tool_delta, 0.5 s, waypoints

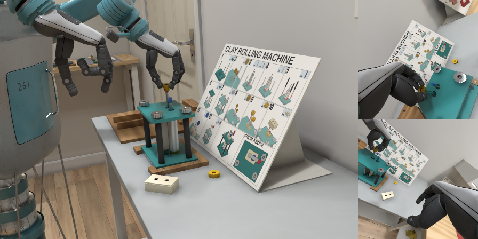R -170 130 661, 0 100 0, 100 0 8, 24, tips 15 19 125, 15 74 125, 6 43 74. L -48 194 961, 0 99 14, -100 0 3, 15, tips 15 -31 124, 24 -60 126, 6 -61 125. Base. Camera 393, -2 29 96, 100 8 0

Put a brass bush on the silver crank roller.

R500500500500500500501t500500500m500501500 L502500514500500500485t501488497i498507498m500505498
